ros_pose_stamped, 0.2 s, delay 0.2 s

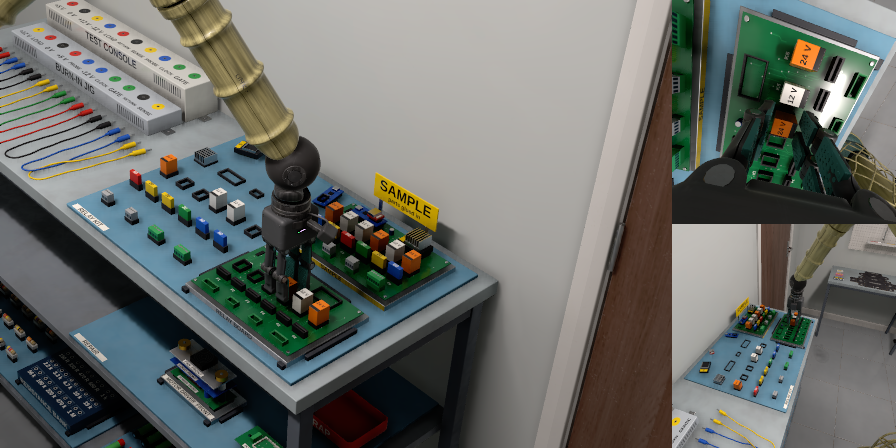R 659 -581 69, -1 0 -100, -100 6 1, 35. Base. Camera -365 -1565 1147, 63 54 -56, 68 -73 6
pose: {position: {x: 0.6589, y: -0.5814, z: 0.0687}, orientation: {x: 0.685, y: -0.729, z: -0.002, w: 0.003}}
gripper: {position: 0.0351}
base: {forward: 0.0000, left: 0.0000, turn_left: 0.000}

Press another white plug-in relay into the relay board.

pose: {position: {x: 0.6713, y: -0.5550, z: 0.0942}, orientation: {x: 0.684, y: -0.729, z: -0.002, w: 0.003}}
base: {forward: 0.0001, left: 0.0000, turn_left: 0.000}
